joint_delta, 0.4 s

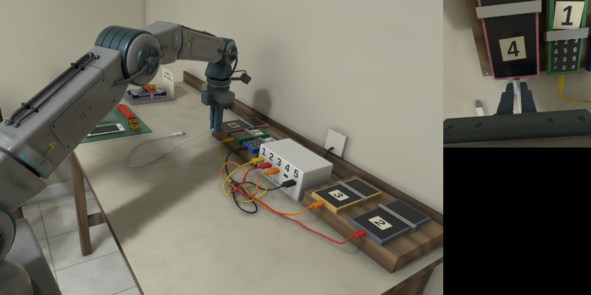R joints -22 56 0 46 0 78 29, 696 255 875, 0 0 -100, -13 -99 0, 11. Torso joints 401. Base. Camera 91 -486 1278, 58 68 -44, 78 -62 8

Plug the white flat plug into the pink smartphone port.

R497487498525497478502489 B500500499
